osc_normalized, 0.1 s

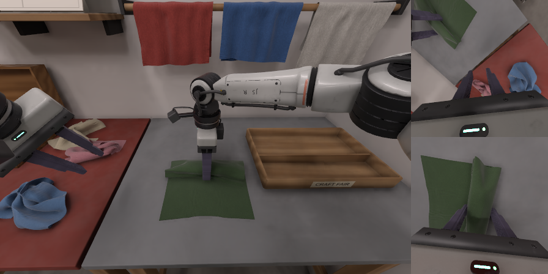R 521 -4 19, 0 0 -100, 100 0 0, 70. L 424 270 147, 46 -9 -89, -70 58 -42, 40. Base. Camera 157 0 413, 80 0 -60, 0 -100 0

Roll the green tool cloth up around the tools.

[0.000, 0.000, 0.000, 0.000, 0.000, 0.000, -0.09, 0.000, 0.000, 0.000, 0.000, 0.000, 0.000, 0.38, 0.000, 0.000, 0.000]
